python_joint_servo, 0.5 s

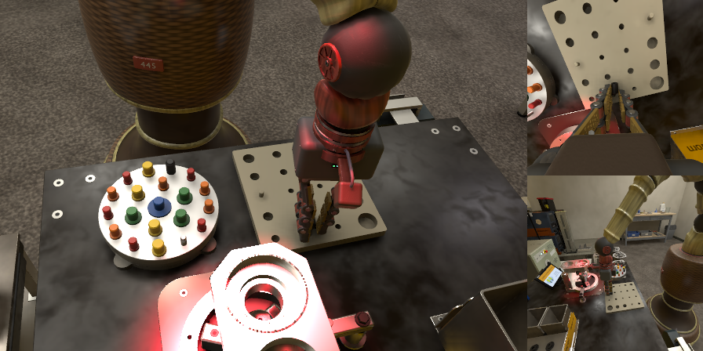R joints -33 32 33 77 0 38 -157, 561 341 40, 0 0 -100, -16 99 0, 13. Torso joints 143. Base. Camera 920 265 547, -65 0 -76, -10 99 8
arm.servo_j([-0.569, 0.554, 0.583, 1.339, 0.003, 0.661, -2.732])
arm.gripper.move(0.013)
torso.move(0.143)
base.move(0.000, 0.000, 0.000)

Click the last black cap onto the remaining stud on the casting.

arm.servo_j([-0.569, 0.533, 0.576, 1.349, 0.003, 0.679, -2.732])
arm.gripper.move(0.000)
